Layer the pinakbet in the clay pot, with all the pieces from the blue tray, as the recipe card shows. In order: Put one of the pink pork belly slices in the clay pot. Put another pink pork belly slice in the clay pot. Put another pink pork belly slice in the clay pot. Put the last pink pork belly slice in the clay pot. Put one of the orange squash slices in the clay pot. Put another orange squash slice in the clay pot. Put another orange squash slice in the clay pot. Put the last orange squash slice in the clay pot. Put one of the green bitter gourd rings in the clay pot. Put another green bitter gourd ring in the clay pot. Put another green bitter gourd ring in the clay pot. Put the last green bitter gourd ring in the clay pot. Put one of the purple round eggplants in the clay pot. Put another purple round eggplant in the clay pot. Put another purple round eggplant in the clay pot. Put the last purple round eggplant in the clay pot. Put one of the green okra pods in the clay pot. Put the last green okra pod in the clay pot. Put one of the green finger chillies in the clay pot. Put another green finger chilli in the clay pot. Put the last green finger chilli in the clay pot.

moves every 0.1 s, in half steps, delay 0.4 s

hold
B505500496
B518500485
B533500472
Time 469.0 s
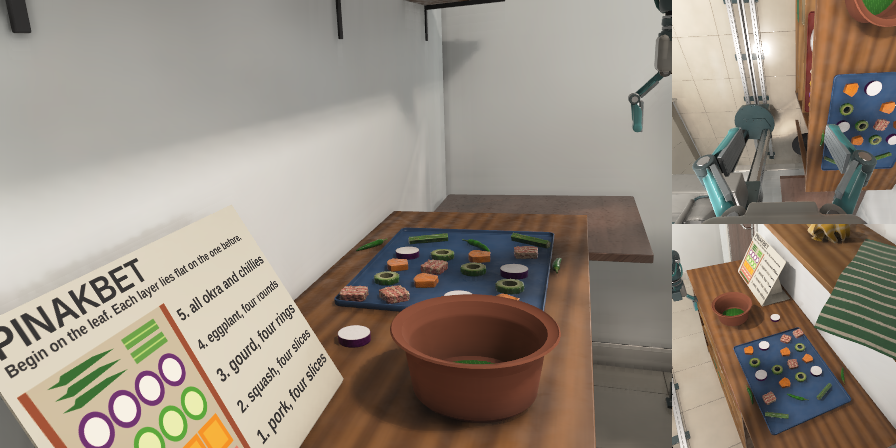C515 R620533464500600500408500538096e639486476

B543501465
B542502466
B530502474
B513502488
hold
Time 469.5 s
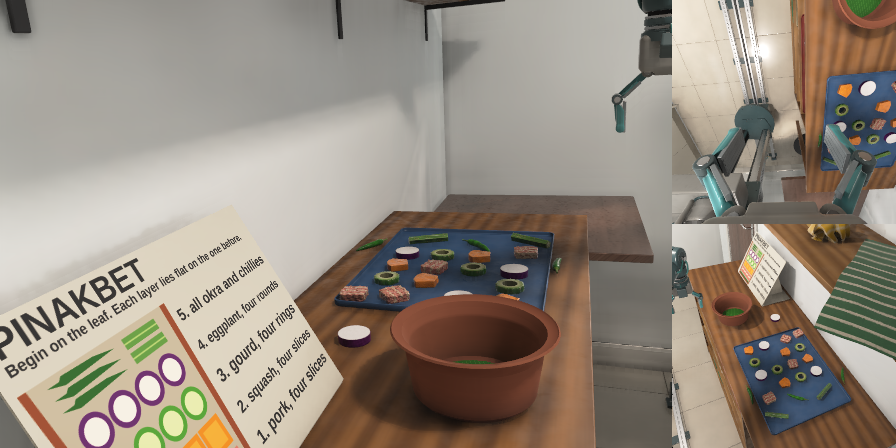C515 R612533463500600500410500543096e634486475

hold
hold
hold
hold
hold
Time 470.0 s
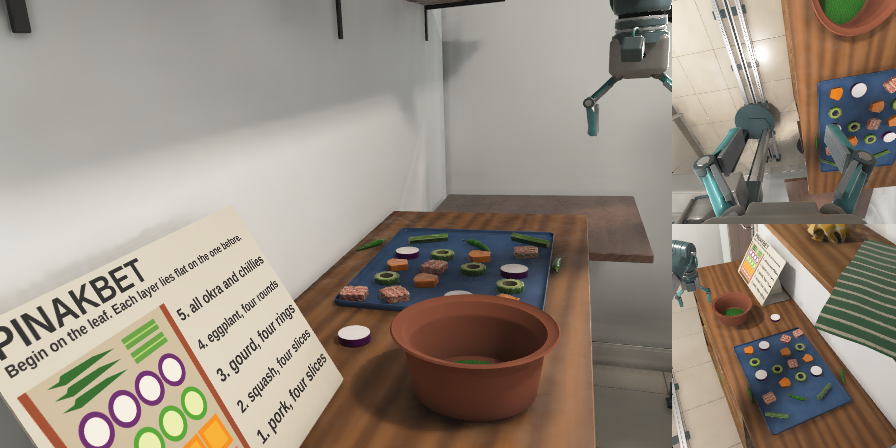C515 R603533461500600500413500549096e623486471

hold
hold
hold
R498514521500514500474
R496528544500528500500
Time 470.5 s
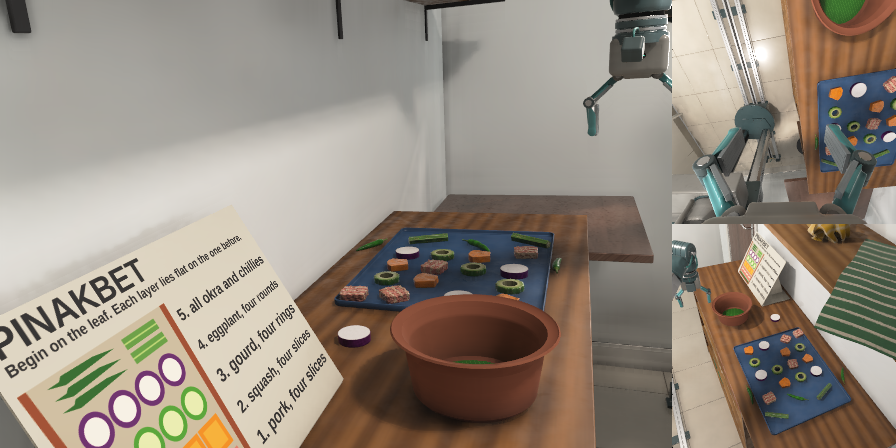C515 R603533461500600500413500549096e623486471

R495548578500538500500
R494560602500542500500
R493570614500542500500
R491574618500542500500
R492574621500542500500
R492574621502544501500
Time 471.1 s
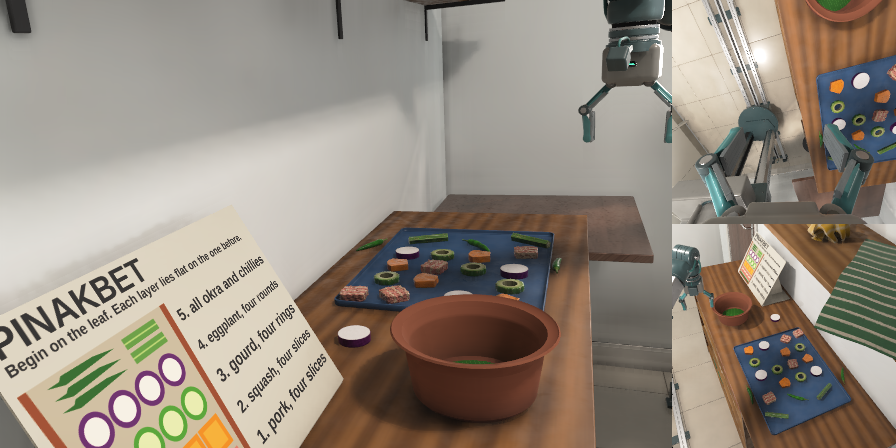C515 R602537467500600500419500559090e623490476

R491574622502544501500
R492574621502544501500
R492574621502542501500
R492574621502542501500
R491574622502542501500
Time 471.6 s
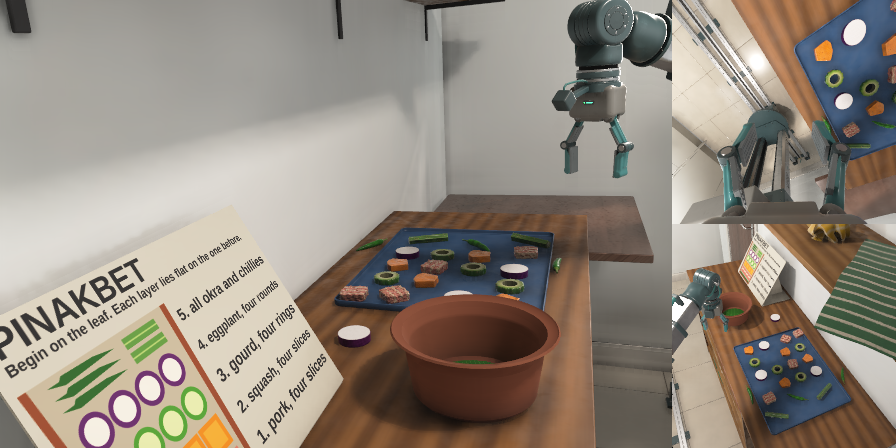C515 R601552491500600499440501580070e624503497

R491574622500544500500
R491574622500544500500
R492574621500544500500
R492574621502544501500
R492574621502542501500
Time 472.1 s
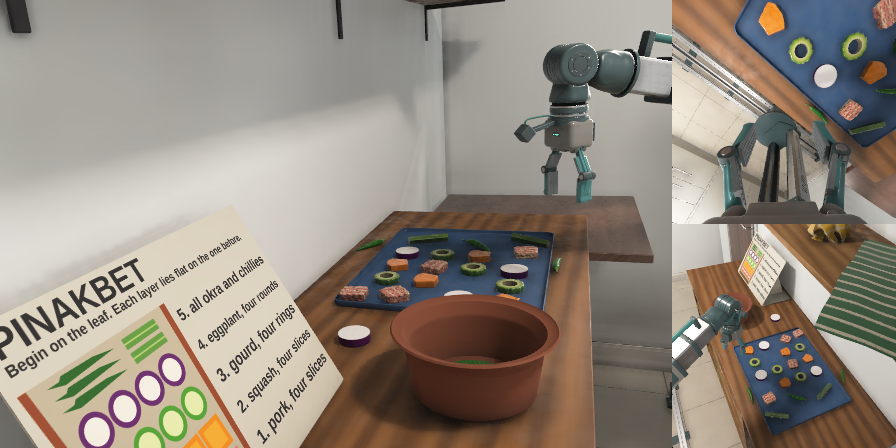C515 R599567515500600500467500594070e623516518

R492574621502542501500
R491572618503542499500
R494564602503540499500
R494550580502534501500
R497530549500522500500
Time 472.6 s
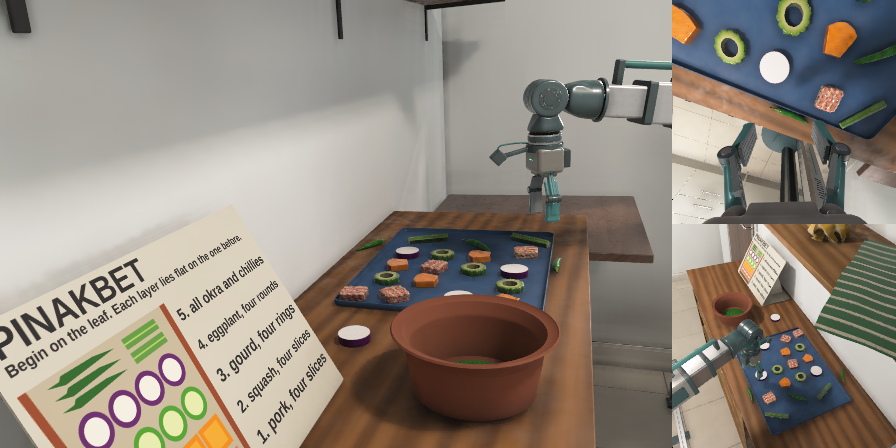C515 R598582540500600499497501600070e622528538

hold
hold
hold
hold
R499518502502500501493
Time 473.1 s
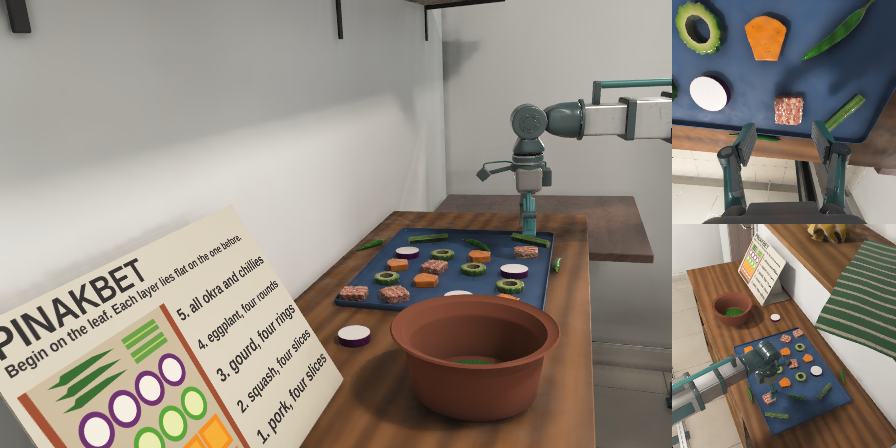C515 R596594559500600500523500597070e621538554

R499536502502498501500
R499552502
R500556500
R500550500
R500540500
R500524500
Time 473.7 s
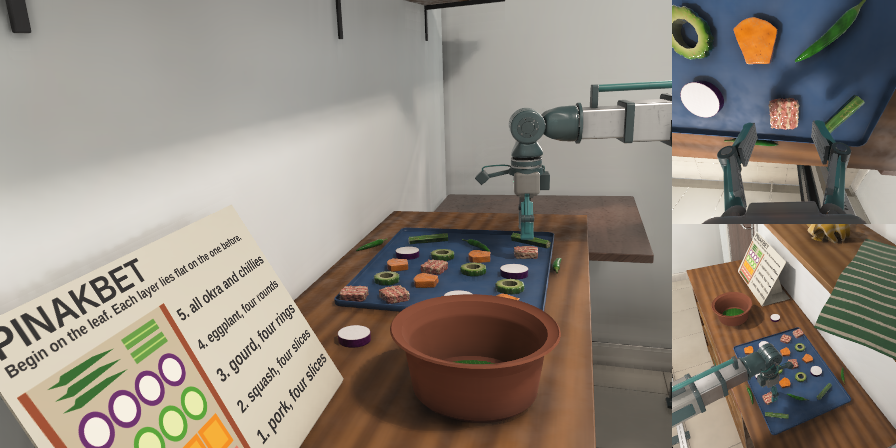C515 R596597561500600500524500597067e620541555

R500512500
hold
hold
hold
R500500500500500500471
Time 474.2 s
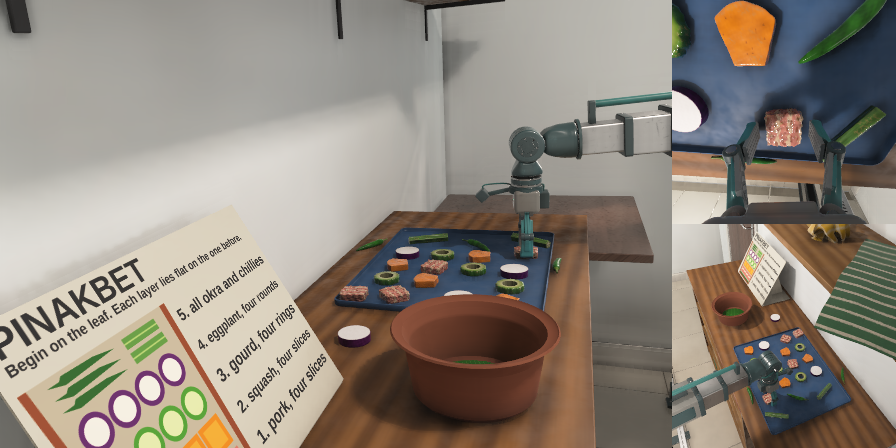C515 R596606561500600500524500597063e620548555

hold
hold
hold
hold
hold
hold
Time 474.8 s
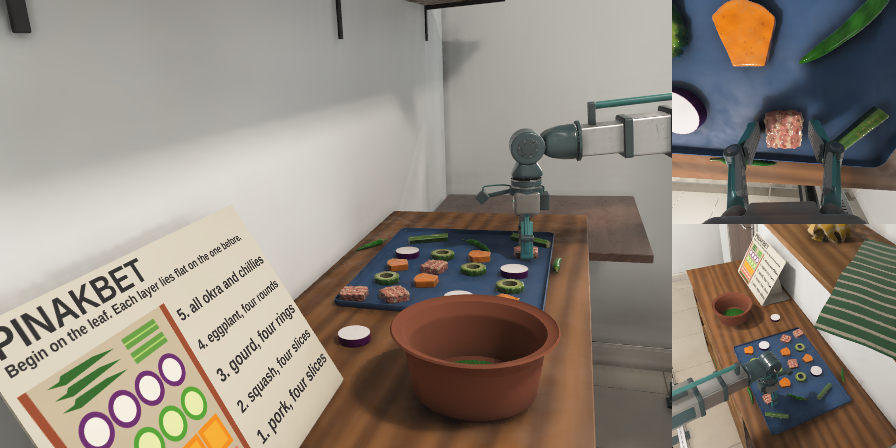C515 R596607561500600500524500597058e620549555

hold
hold
hold
R500476500
R498450495
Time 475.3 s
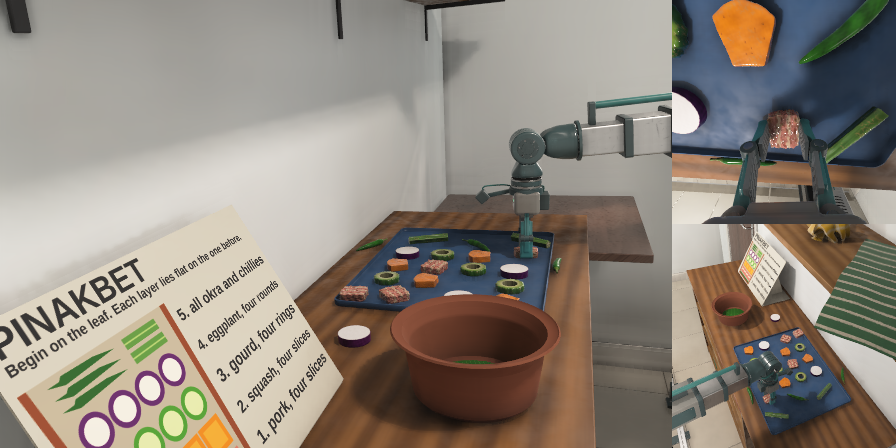C515 R596607561500600500524500597036e620549555

R487420475500494500500
R474408450500490500500
R458422421500486500500
R446444397500484500500
R439464383500484500500
R436474375500484500500
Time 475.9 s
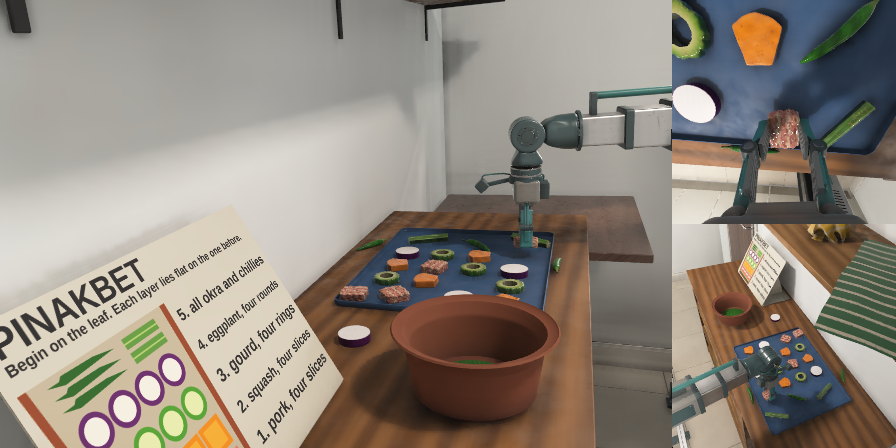C515 R595599559500600500522500597036e620543554

R436480375498484499500
R437482373498484499500
R437482373498482499500
R435482372500482500500
R435482372499484502500
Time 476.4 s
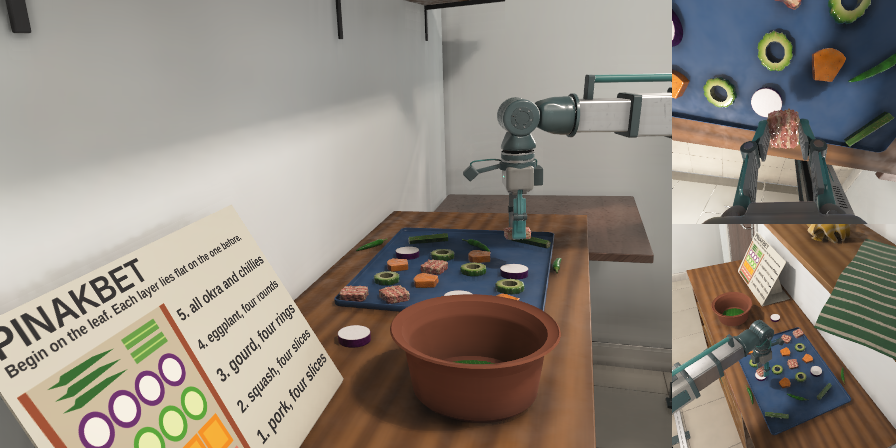C515 R584588537500600501512499599036e610533538

R434482374499484502500
R434482374497484501500
R436482375498484499500
R437482373498484499500
R437482373500484500500
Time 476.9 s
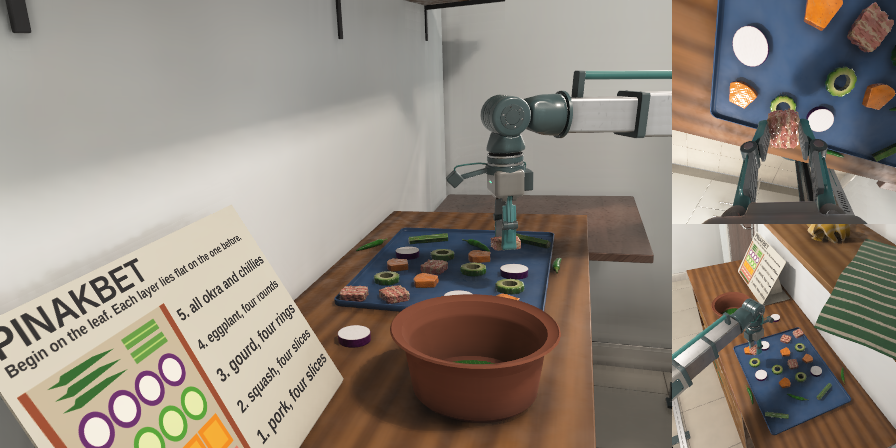C515 R570585512500600501500499600036e596530516

R435484372500484500500
R435486372500484500500
R435490372498484499500
R435492372497484501500
R435496372497484501500
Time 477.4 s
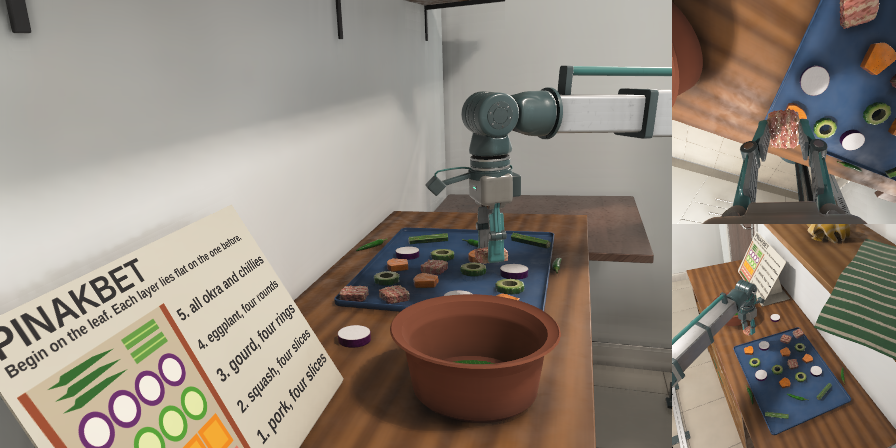C515 R557581486500600501488499599036e582527494

R435498372499484502500
R435500372500484500500
R435500372500482500500
R435500372500482500500
R435500377500484500500
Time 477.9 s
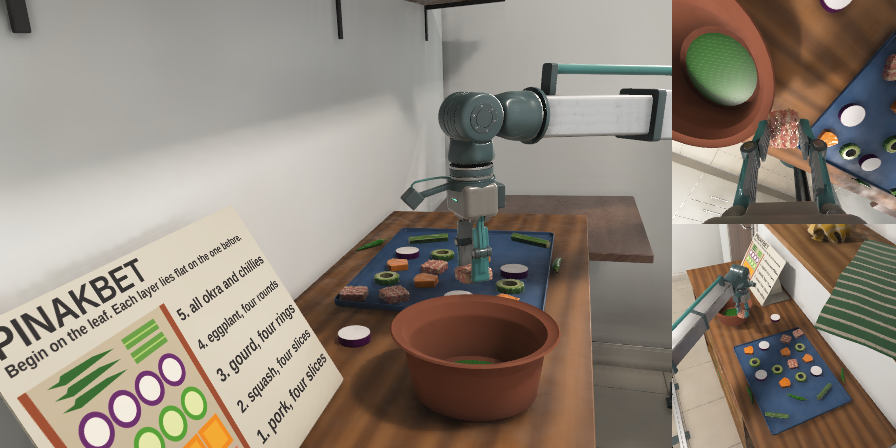C515 R543579460500600500477500597036e568525470

R446500392498486499500
R457500417497488501500
R474500448
hold
R495498491500498500500
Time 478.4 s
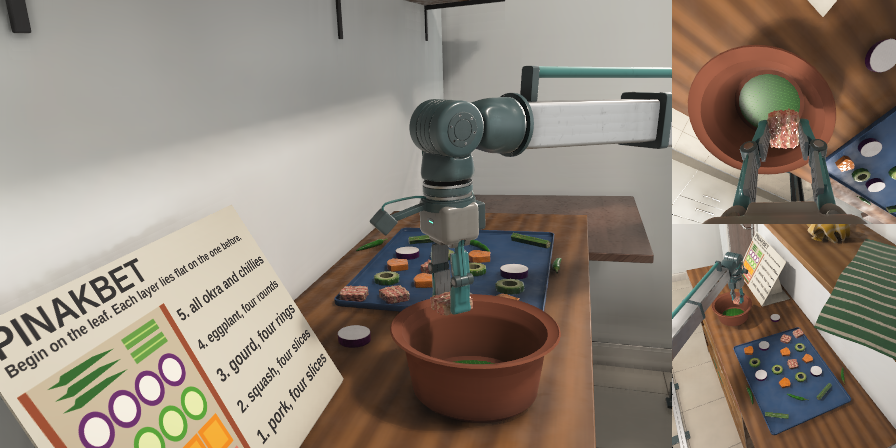C515 R530579434500600501466499594036e554525446

hold
hold
hold
R502528501
R503558503
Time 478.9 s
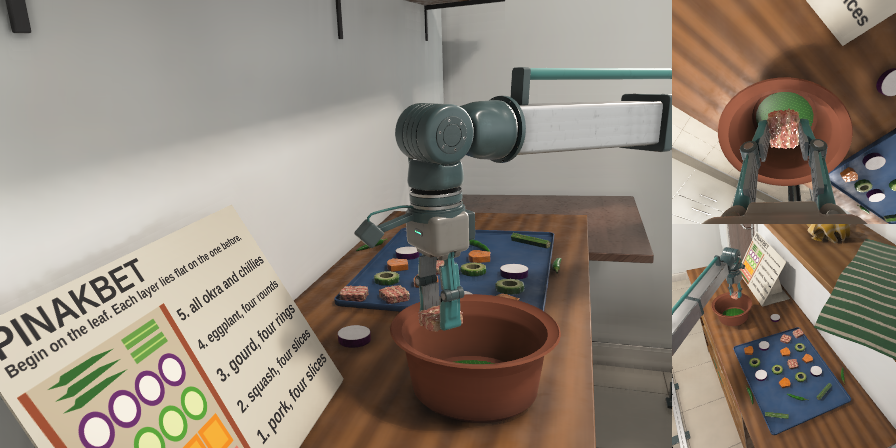C515 R525579426500600500461500592036e548525437

R503586503
R501600503
R500600500
R500594500
R500576500
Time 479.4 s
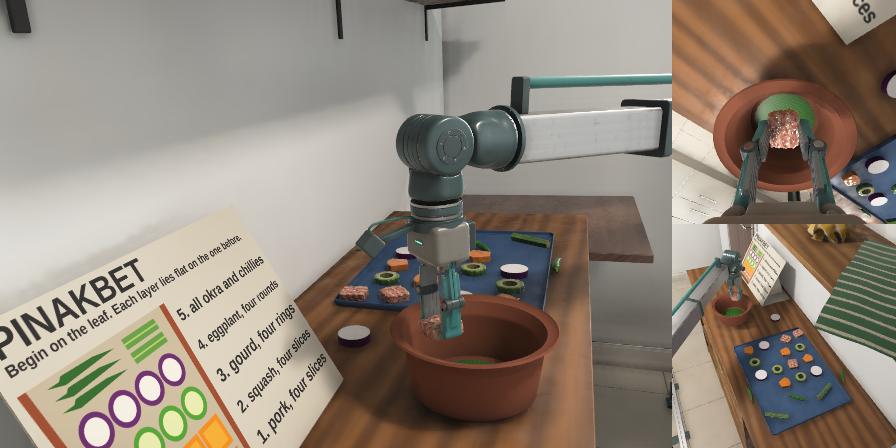C515 R526584426500600500461500592036e548527437

R500558500
R500534500
hold
hold
hold
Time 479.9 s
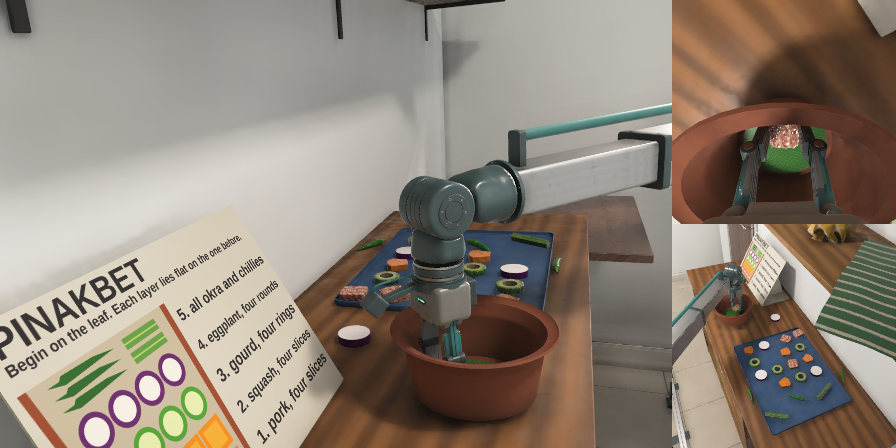C515 R526603426500600500461500592036e548545437

R500504500500500500513
hold
hold
R500502500
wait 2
R500486500
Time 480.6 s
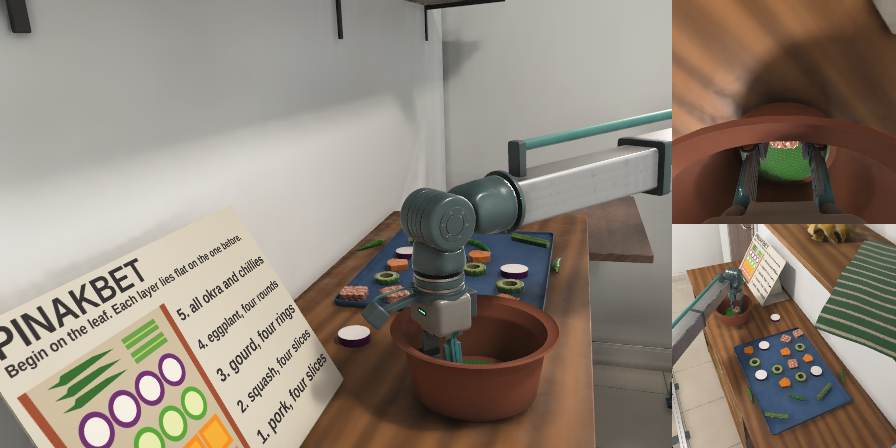C515 R526606426500600500461500592036e548548437

R500464500
R502432501
R500402504
R498386519
R496384544
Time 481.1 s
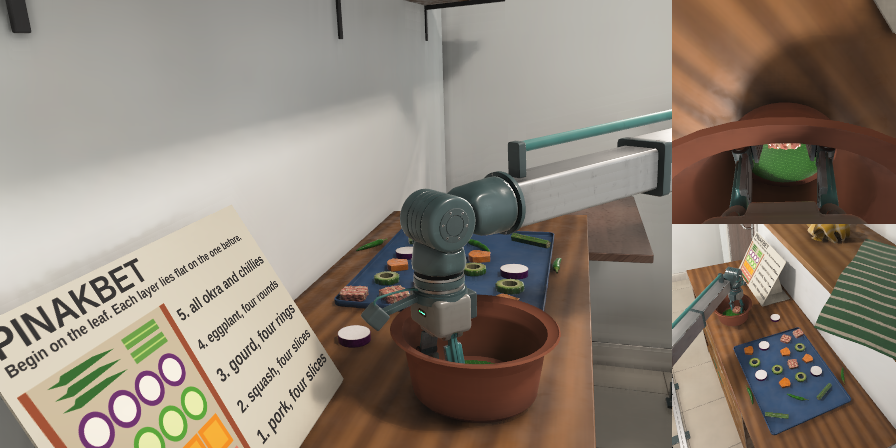C515 R526606426500600500461500592049e548548437

R492406575
R491438603500502500500
R490466622
R487486632
R488494636500502500500
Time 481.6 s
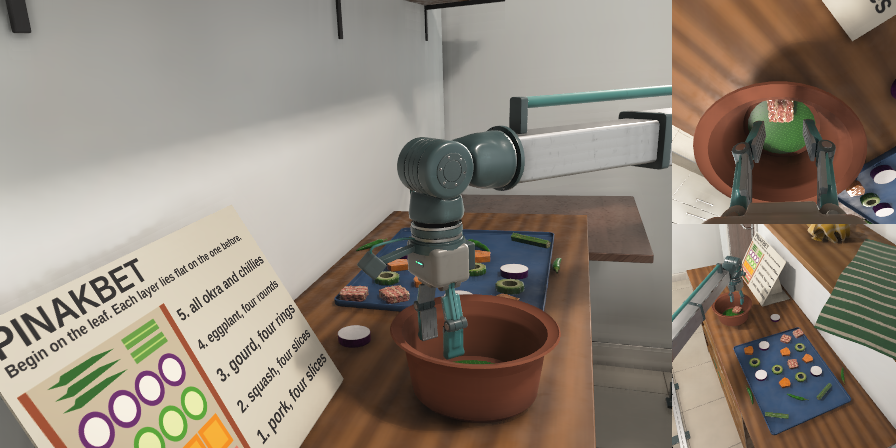C515 R526587429500600500461500592049e548532439

R488500636500504500500
R488506636
R488514636
R488524634500502500500
R489534632
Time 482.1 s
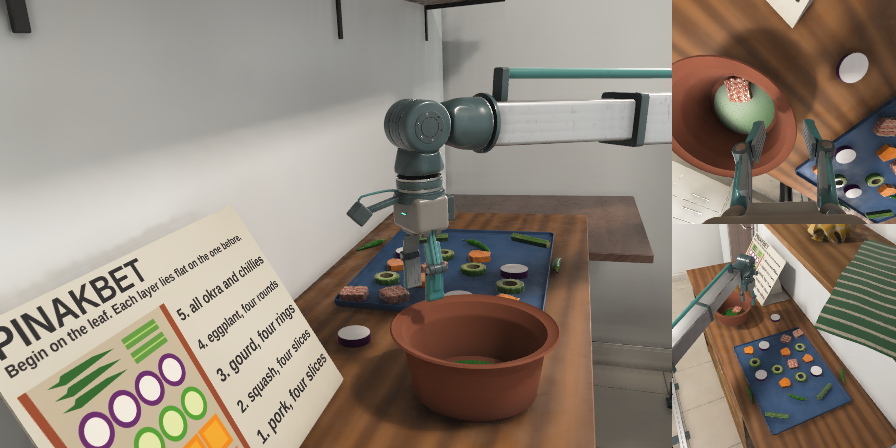C515 R524579452500600500462500593049e547525461

R488542630502504501500
R489548628
R489552628
R490552626500502500500
R489548617500504500500
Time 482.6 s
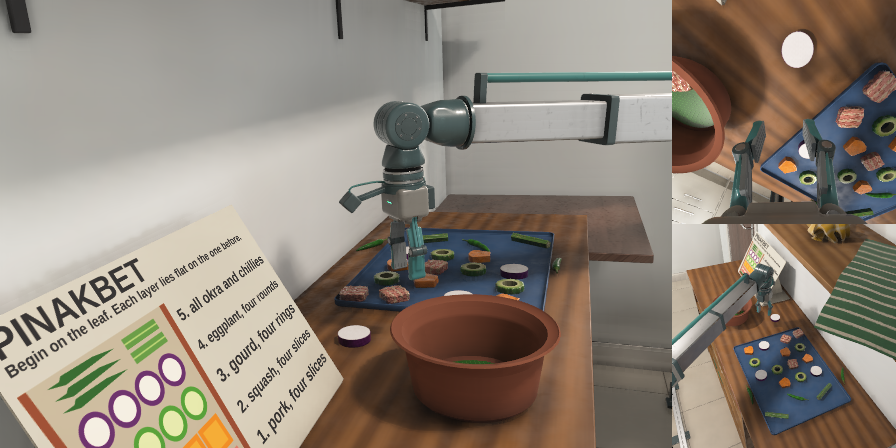C515 R521582480500600499464501593049e546527486

R492540596
R493528567
R497514538
hold
hold
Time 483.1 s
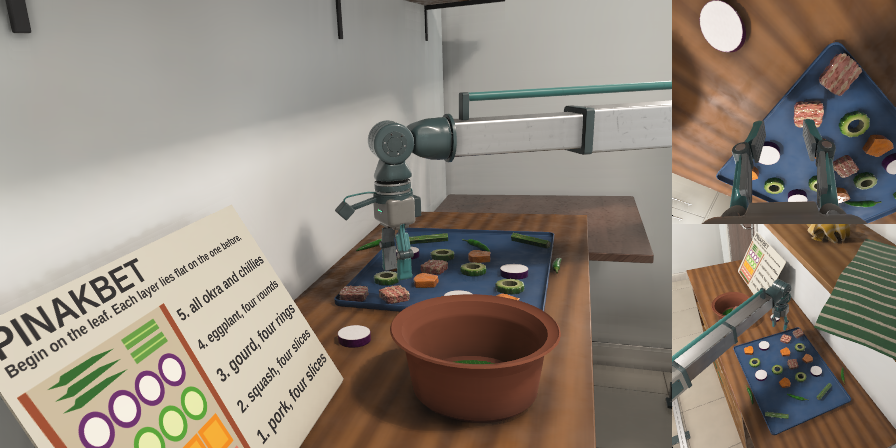C515 R519592506500600500466500594049e544536508

hold
hold
R500506500500500500520
R500512500500498500500
R499520502
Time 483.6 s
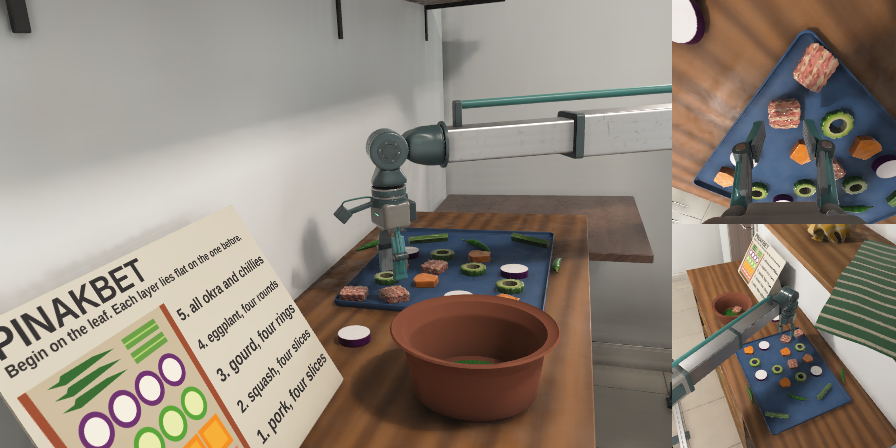C515 R519596514500600500467500594049e543539516

R499526502500496500500
R499538502
R500550500
R500548500
R500538500
R500524500
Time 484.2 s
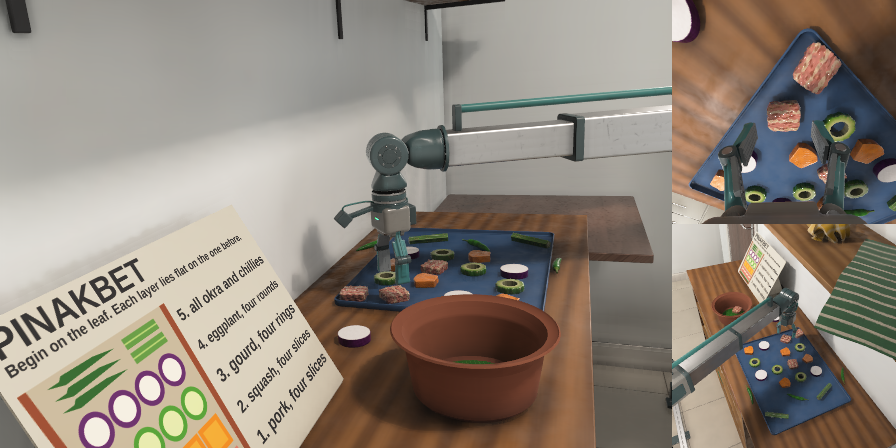C515 R518598515500600500466500594069e543542516

hold
hold
hold
hold
R500500500500500500470
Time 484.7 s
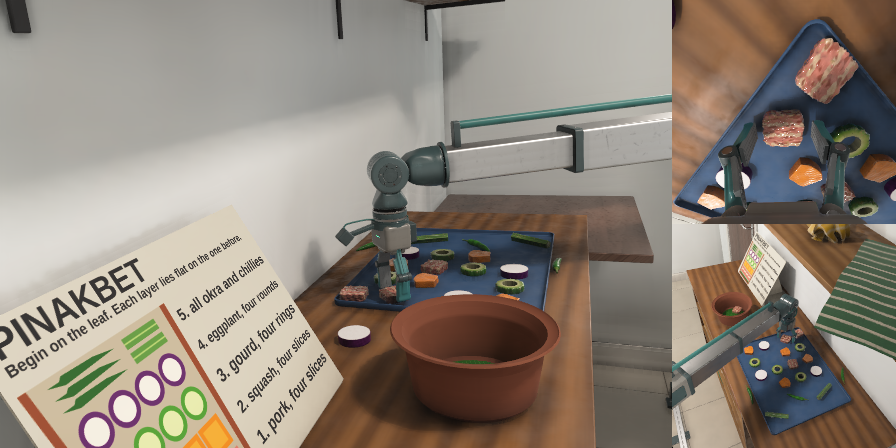C515 R518607515500600500465500594069e543549516

hold
hold
hold
hold
hold
R500500500
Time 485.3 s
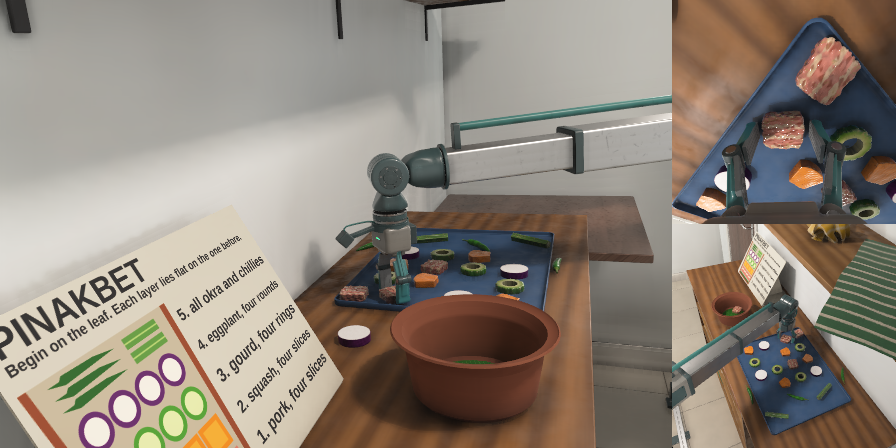C515 R518607515500600500465500594058e543550516

hold
hold
hold
R500478500
R502452496
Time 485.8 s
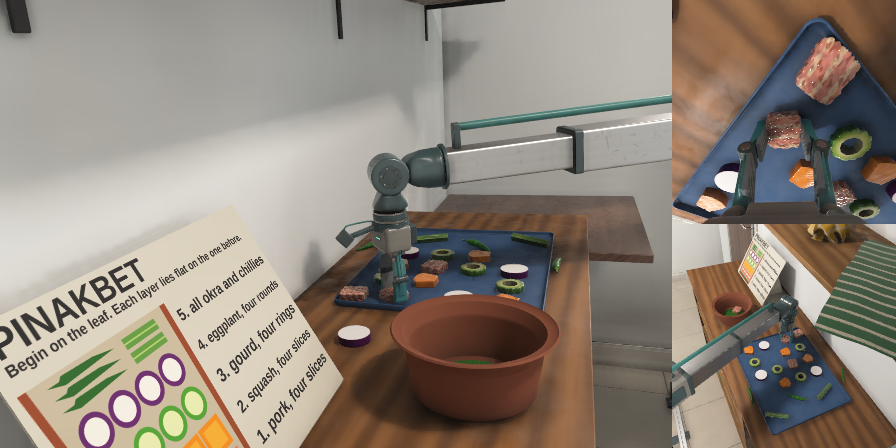C515 R518607515500600500465500594040e543550516

R506420481
R515406461
R525410432500498500500
R534424410
R542440392
R545454384501498498500
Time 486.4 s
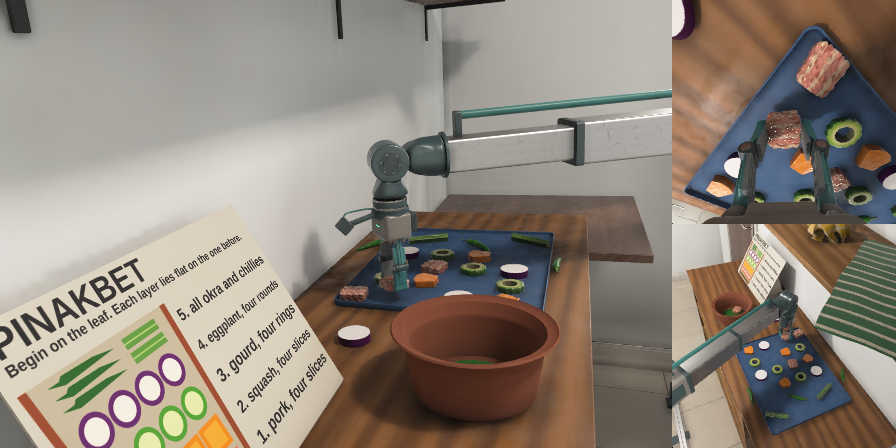C515 R519599513500600500465500594040e544544516

R546460381
R546464381500498500500
R545470380
R545474378500498500500
R546480376
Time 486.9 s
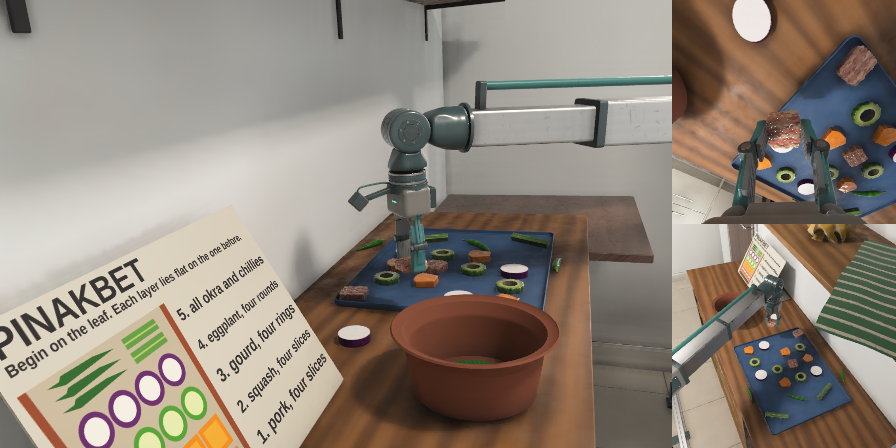C515 R526585494500600500464500593040e550531500

R548486377
R548492377498498499500
R549498375
R547500374
R548500377500498500500
